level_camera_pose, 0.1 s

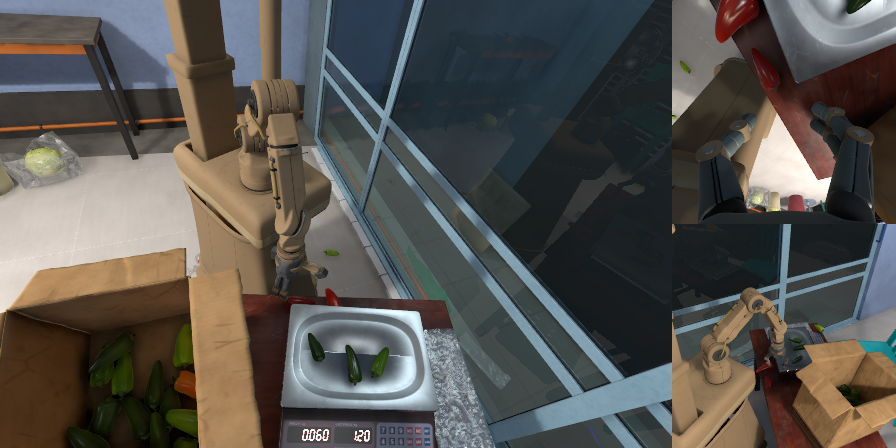R -25 659 393, -1 100 0, -35 0 -94, 56, tips 0 -36 122, 10 34 123, -10 34 123. Camera 825, 10 73 67, 99 -14 0
R494665348499600500465500406056t500500500i500500500m500500500

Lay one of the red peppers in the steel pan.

R496673354507599486479488403056m500501500
